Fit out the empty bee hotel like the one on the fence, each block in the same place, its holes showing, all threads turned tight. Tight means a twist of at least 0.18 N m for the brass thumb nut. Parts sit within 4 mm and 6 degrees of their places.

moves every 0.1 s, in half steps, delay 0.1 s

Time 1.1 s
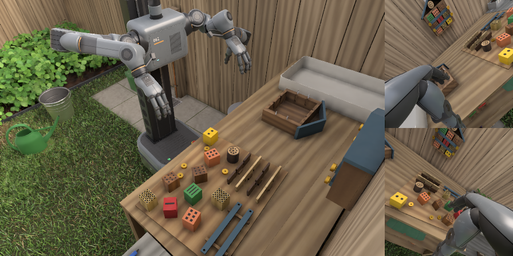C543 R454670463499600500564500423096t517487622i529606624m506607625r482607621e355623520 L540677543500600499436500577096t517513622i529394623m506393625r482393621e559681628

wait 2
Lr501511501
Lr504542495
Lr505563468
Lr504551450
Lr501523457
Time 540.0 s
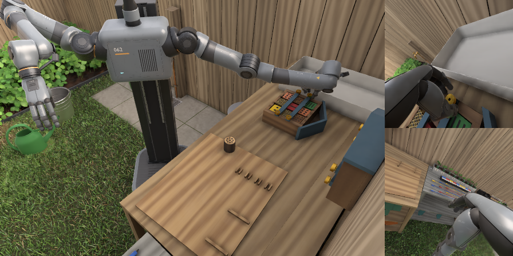C543 R368650432500600500537500407096t517487622i529606623m506607625r482607621e312596531 L633714531500600500525500403033t517478624i526429625m506429624r487460567e550663517

hold
L499500497t500496500i500505500m500505500
Lt500496500i500505500m500505500
L500500500500504500500t500496500i500505500m500505500
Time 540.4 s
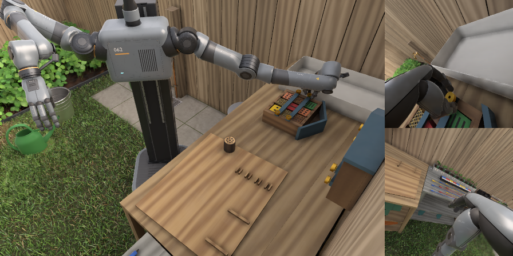C543 R368650432500600500537500407096t517487622i529606623m506607625r482607621e312596531 L633714530500600500525500403021t517472624i525435625m506435625r487460567e550664517

L500500500500512500500t500496500i499505500m500499500
L499502497500524500500t501492498i500504499m500504498r500500499
L500502496500556500500t502483494i499509497m500509496r500500497e464572535
L499502497500586500500t502478492i499512495m500512495
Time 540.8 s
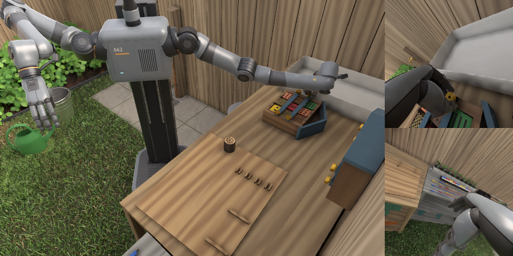C543 R368650432500600500537500407096t517487622i529606623m506607625r482607621e312596531 L633714530500600500502500400017t517469623i525436625m506435624r487460565e546673522

L498502499500598500500t502478492i499514495m500513495r500500497
L499502497500602500500r500500497
L497502496498602499500i499512496r500500497
L497502496498600499500r500500497
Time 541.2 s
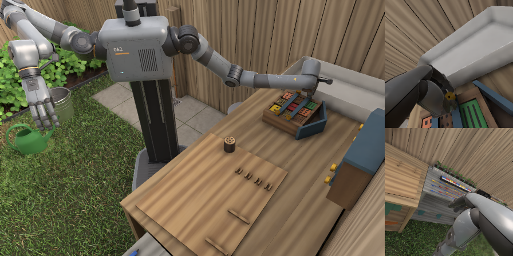C543 R368650432500600500537500407096t517487622i529606623m506607625r482607621e312596531 L633714531500600500434500425016t517469623i525437624m506436624r487460561e534688539

L498502495500600500500r500500497e463514584
L498502495500602500500e472496592
L497502496499602502500r500499498
L497504494497602501500e491472574
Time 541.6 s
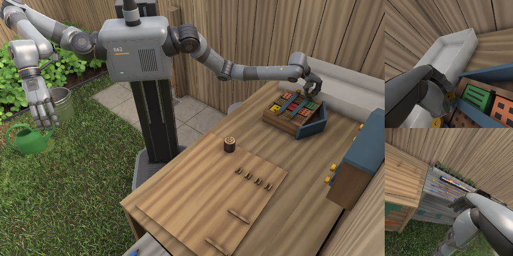C543 R368650432500600500538500407096t517487622i529606623m506607625r482607621e312596531 L633714531500600501400500491016t517469623i525437624m506436624r487460558e527688557

L497504494497602501500
L496502495498602499500r500499499
L496504495498600499500
L496502495499602502500
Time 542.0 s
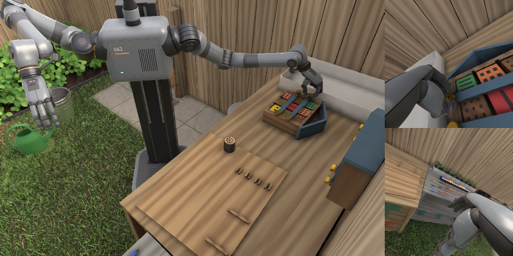C543 R368650432500600500538500407096t517487622i529606623m506607625r482607621e312596531 L633714531501600501421500561015t516469623i525438624m506436624r487458557e530678568

R499500497 L497502496499602502500
L497500496499600502500
L497500496499582502500
L499500497499564502500
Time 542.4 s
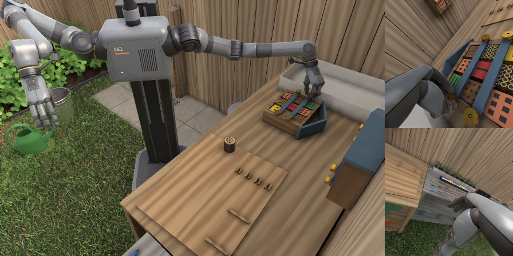C543 R368650432500600500537500407096t517487622i529606623m506607625r482607621e312596531 L633714531501600501479499598015t517470623i525440624m506437624r487458557e543665562

L499500497499556502500
R501502498 L499498497499544502500
L499498497499522502500t502476491i499508497m500510496r500499499
hold
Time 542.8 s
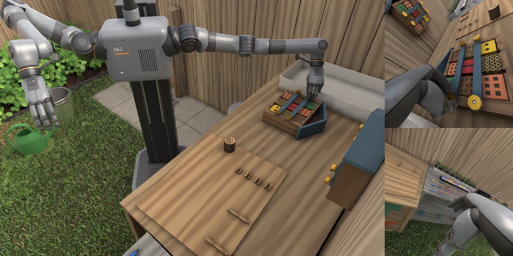C543 R368650432500600500537500407096t517487622i529606623m506607625r482607621e312596531 L633714531501600500509500600015t517471623i525439624m506438624r487458557e552655550

hold
hold
L498496495t501487496i500505498m500506497
L498496495502496501500t500499500i500501500m500501500
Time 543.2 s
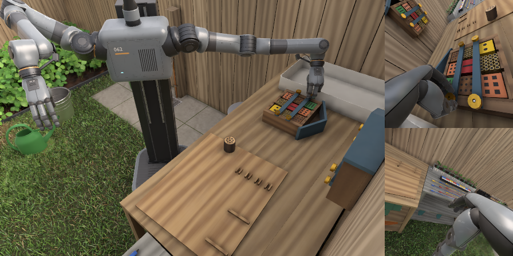C543 R368650432500600500537500407096t517487622i529606623m506607625r482607621e312596531 L633714531501600500510500600016t518470623i525439624m506437624r486457556e552655550

L497496496502488501500t500501500i500499500m500499500
R498500499 L497498496499476502500t500501500i500498500m500498500
L497500496501454503500i500497500m500497500
L499502497501432503500t500500499i500497500m500497500
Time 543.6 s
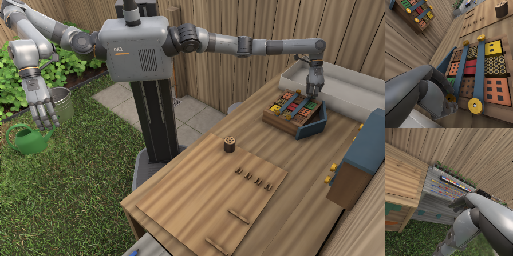C543 R368650432500600500537500407096t517487622i529606623m506607625r482607621e312596531 L633714531500600501490499599022t517475624i525437624m506436624r486457556e547662559

L496502498500416500500t500504499i501493500m500494500r500501504
L498500499500406500500t500505500i501493501m500494500r500501505e429566549
L499500497500402500500t500504500r500501505
L502502496500400500500t500501500r500501505
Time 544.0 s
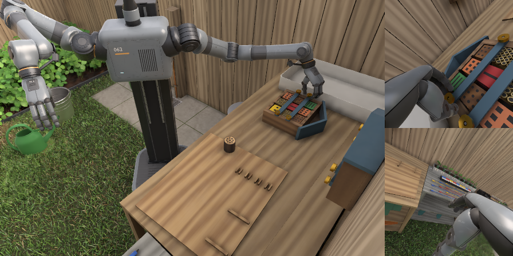C543 R367650432500600500537500407096t517487622i529606623m506607625r482607621e312596531 L633713531500600501430499571033t517479623i526430625m506429624r487458561e532675569

L502502496500400500500t500499500i500499500r500501505e463550485
L504500497500398500500r500501504
L504500497500398500500
L504500500500398500500r500500501
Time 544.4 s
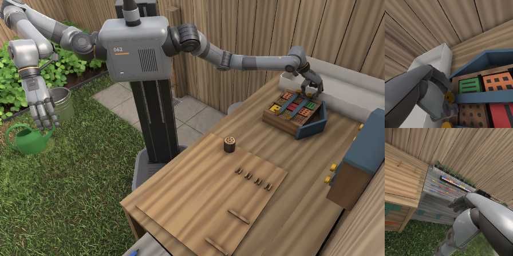C543 R368650432500600500537500407096t517487622i529606623m506607625r482607621e312596531 L633713531500600500400500504033t517478623i526429625m506429624r487460566e527684563

L504500502502398501500r500500501
L504500502504398502500
L504500502504398502500
L503498504502398501500
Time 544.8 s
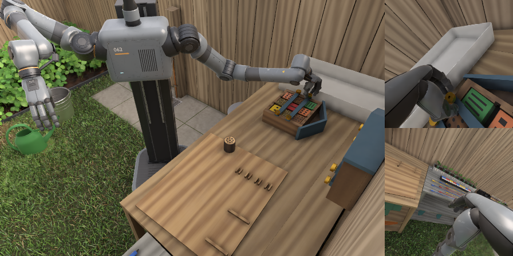C543 R368650432500600500537500407096t517487622i529606623m506607625r482607621e312596531 L634714531500600499424500435033t517478623i526429625m506429624r487460567e533687547

L501498503501398503500
L501498503501398503500e556446410
L500498504503406504500
L500498504501420503500
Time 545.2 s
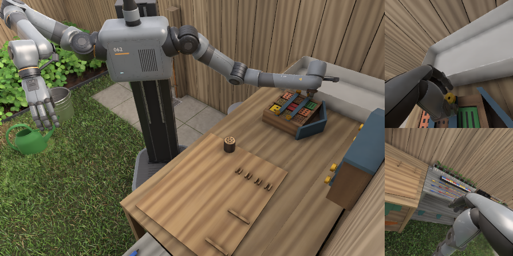C543 R368650431500600500537500407096t517487622i529606623m506607625r482607621e312596531 L634714531500600499487499401033t517478623i526429625m506429624r487460567e543677528

L501498503502430501500
L500496504502446501500
L498496504500472500500
hold
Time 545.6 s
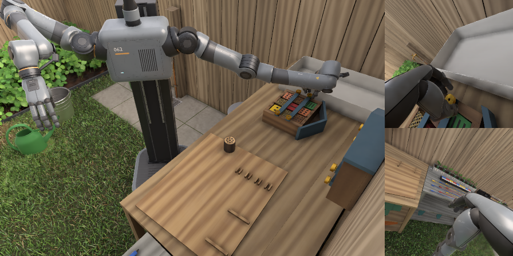C543 R368650431500600500537500407096t517487622i529606623m506607625r482607621e312596531 L634714532500600500525500403033t517478623i526429625m506429624r487460567e551662517

hold
hold
L498502495t500496500i499505500m500504500
L497502492500502500500
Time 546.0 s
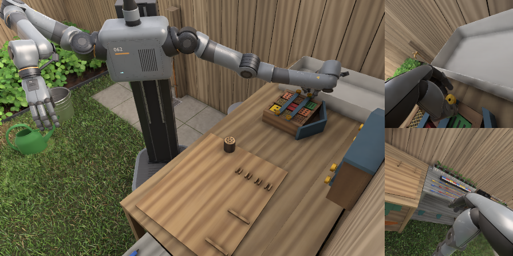C543 R368650432500600500537500407096t517487622i529606623m506607625r482607621e312596531 L634714531500600500525500403031t517477623i526430625m506429624r487460567e550663517

L498502495i499506500m500504500
Lt500497500i499506499m500505500
Lt500497500i499506499
L498500499500504500500t500497500i500503500m500505500
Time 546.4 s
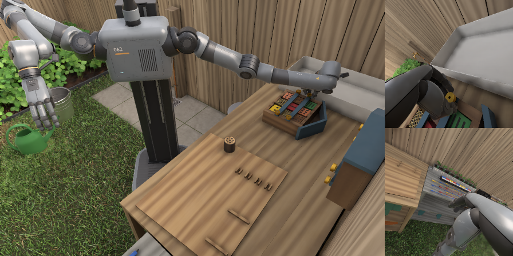C543 R368650432500600500537500407096t517487622i529606623m506607625r482607621e312596531 L633714531500600500524500403021t517473623i525436624m506435624r487460567e550663517

L499500497500512500500t500502500i500499500m500505500
L499500497500524500500t500493499i500504499m500503499r500500499
L500500496500554500500t501483495i499509497m500507496r500500497
L500502496500586500500t502475492i499513496m500511495
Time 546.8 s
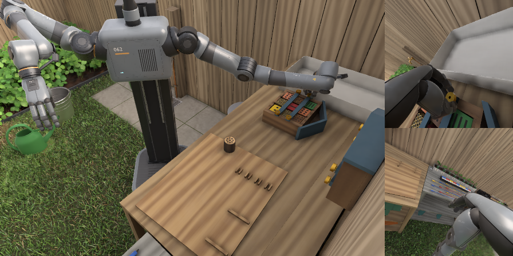C543 R368650432500600500537500407096t517487622i529606623m506607625r482607621e312596531 L633714531500600500503500400017t517470623i525436625m506436625r487460565e546673523

L499502497500600500500t502479492m500512494r500500497
L499502497500602500500i499513496r500500497
L499502497498602499500m500512495r500500497
L498502495498602499500r500500497
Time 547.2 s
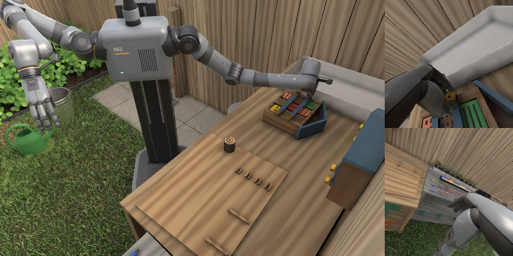C543 R368650432500600500537500407096t517487622i529606623m506607625r482607621e312596531 L633714531500600500434500425016t517469622i525437624m506437624r487460562e534686541

L498502495500602500500r500500497
L498502495500602500500
L497502494498602499500t503480493r500499498
L497502494497602501500
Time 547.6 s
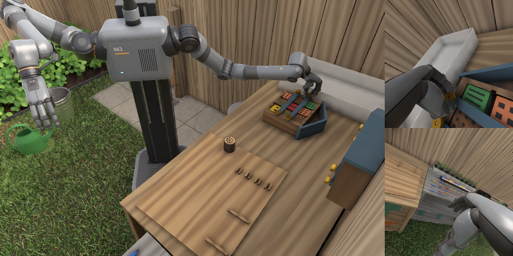C543 R368650432500600500538500407096t517487622i529606623m506607625r482607621e312596531 L633714531500600501400500491016t516469622i525437624m506436624r487459558e527687558

R498500499 L497504494499600502500
L495504493500602500500r500499499
L495502493499602502500
L497502494499602502500
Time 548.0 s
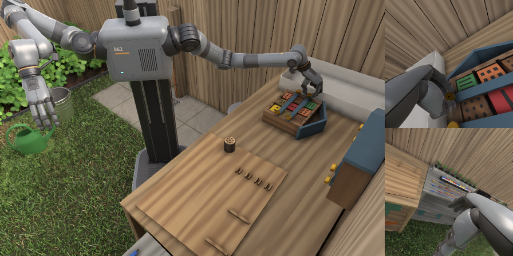C543 R368650432500600500538500407096t517487622i529606623m506607625r482607621e312596531 L633714531501600501421500561016t515469622i525438624m506436624r487458557e530678568

L496502495499602502500
L496500495499598502500
L497500496499582502500t506478492i499510496m500511495r500499499
L497500496499564502500
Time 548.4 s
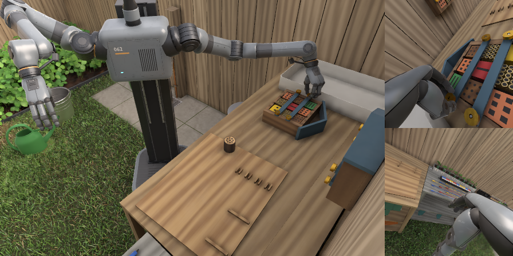C543 R368650432500600500537500407096t517487622i529606623m506607625r482607621e312596532 L633714531501600501479500598016t516471623i525439624m506438624r486457557e543665562

R500502496 L496500498499554502500
L496498500499544502500m500508497
L496496498499524502500
hold
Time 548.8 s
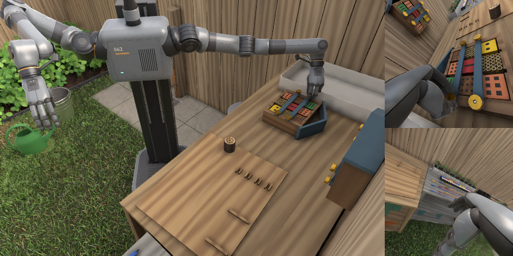C543 R368650431500600500537500407096t517487622i529606623m506607625r482607621e312596531 L633714531501600499509500600016t518471623i525439624m506438624r486457556e552655550

R497500501
hold
L498498499500500500500
Lt502477492
